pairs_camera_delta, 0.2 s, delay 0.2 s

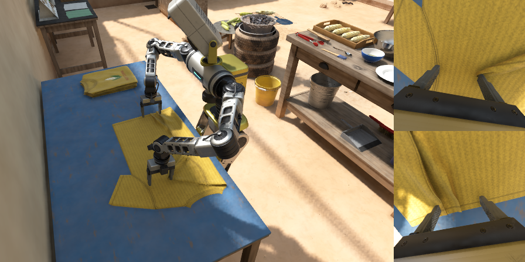R -268 -105 1610, -7 78 62, -90 22 -38, 92. L -165 220 1227, -12 79 60, 89 -18 42, 90. Base. Camera 1795, 0 -76 -65

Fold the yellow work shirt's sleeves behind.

R: position x=-11 y=+4 z=-5 rotation rx=-0.3 ry=-0.7 rz=+0.8 | L: position x=-18 y=+6 z=-7 rotation rx=+0.0 ry=+0.0 rz=+0.0
